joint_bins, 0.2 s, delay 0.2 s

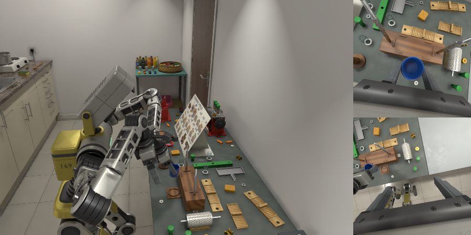R joints 154 71 -105 128 -60 104 -121, 295 -269 331, 29 0 -96, 0 -100 0, 110. L joints 113 6 -103 111 -100 80 -74, 398 -41 159, 48 0 -88, 0 -100 0, 52. Torso joints 354. Base. Camera 235 -1030 911, 16 89 -43, 99 -16 2

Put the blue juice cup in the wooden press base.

128 128 128 128 128 128 128 255 118 124 118 128 115 122 135 114 128 128 128 128
